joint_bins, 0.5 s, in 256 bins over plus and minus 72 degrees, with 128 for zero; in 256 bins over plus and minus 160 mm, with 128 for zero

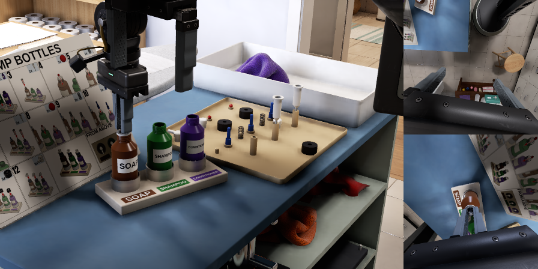R joints 94 -13 -120 51 -67 22 -80, 603 9 159, 0 0 -100, 84 -54 0, 13. L joints 147 52 -127 130 -78 31 -134, 389 359 405, 0 0 -100, -91 42 0, 110. Torso joints 878. Base. Camera 80 1046 650, 30 -86 -40, -94 -34 3

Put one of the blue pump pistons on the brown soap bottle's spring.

129 129 129 130 128 127 129 60 128 128 128 128 128 128 128 255 128 128 128 128
